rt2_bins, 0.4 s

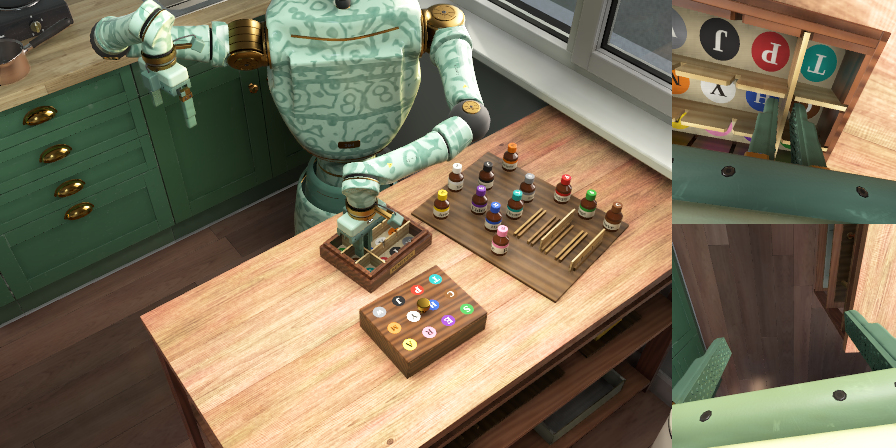R 363 -393 329, -1 1 -100, 74 67 0, 110. L 553 -3 43, 0 1 -100, 65 -76 -1, 13. Base. Camera 1656 -99 1237, -71 2 -71, 7 100 -4

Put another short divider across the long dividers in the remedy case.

0 128 128 128 128 128 128 0 127 130 146 128 128 128 224 128 128 128
